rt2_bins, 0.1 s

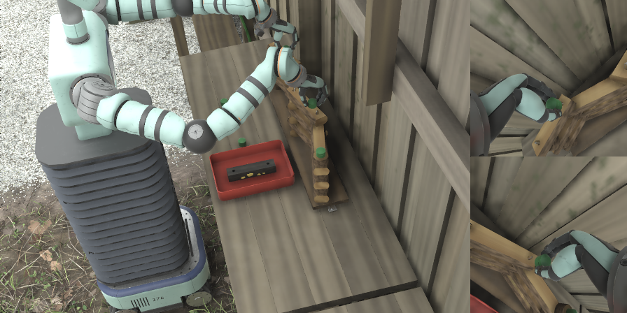R 643 -290 256, -1 0 -100, 100 0 -1, 20, tips 13 19 104, 20 51 105, 6 51 106. L 639 -13 255, -1 0 -100, -100 1 1, 19, tips 13 -21 105, 20 -52 106, 6 -53 106. Base. Camera 285 -1520 1372, 6 70 -72, 97 -20 -11

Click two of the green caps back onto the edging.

0 131 130 122 128 128 128 239 128 128 128 128 128 128 128 128 128 132 129 121 128 128 128 241 128 128 128 128 128 128 128 128 128 128 128 128
